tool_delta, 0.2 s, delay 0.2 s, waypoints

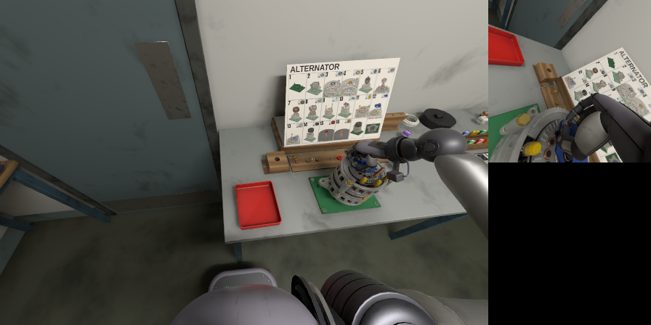R 338 448 312, 2 100 -1, -50 1 86, 3, tips 14 27 90, 15 49 92, 6 37 56, -8 34 51. Base. Head -6 54. Camera 613, 0 81 58, 100 0 0

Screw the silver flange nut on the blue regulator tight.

R500499501499501575497t501506497i501494497m500500499r500500498 B500499500 E505497
